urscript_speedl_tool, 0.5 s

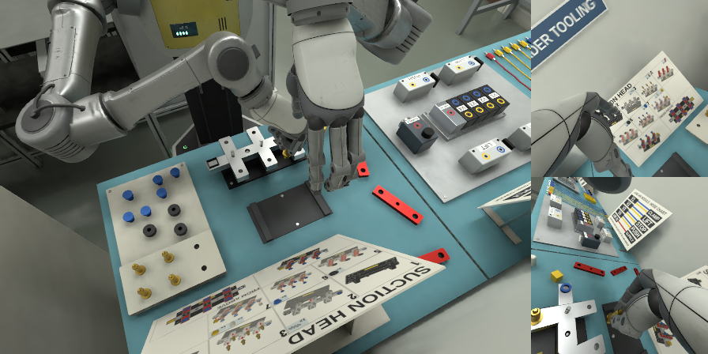R 47 518 386, 0 100 0, 94 0 -35, 0, tips 17 40 134, 17 62 135, 7 49 67, -11 47 60. L 55 316 238, 0 100 0, -25 0 97, 104, tips 9 10 133, 25 -112 135, 7 -113 135, -11 -113 131. Base. Camera 642, 0 86 51, 100 0 0

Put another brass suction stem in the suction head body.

speedl(in_tool([0.082, 0.025, 0.020, 0.00, 0.00, 0.00]), a=5) # right
rq_move(255) # right
set_thumb([0.000, 0.000, 0.000]) # right
set_index([0.000, 0.000, 0.000]) # right
set_middle([0.000, 0.000, 0.000]) # right
set_ring([0.000, 0.000, 0.000]) # right
speedl(in_tool([-0.002, 0.000, 0.000, 0.00, 0.00, 0.00]), a=5) # left
rq_move(0) # left
set_thumb([0.000, 0.000, 0.000]) # left
set_index([0.000, 0.000, 0.000]) # left
set_middle([0.000, 0.000, 0.000]) # left
set_ring([0.000, 0.000, 0.000]) # left
set_base([0.000, 0.000, 0.000])
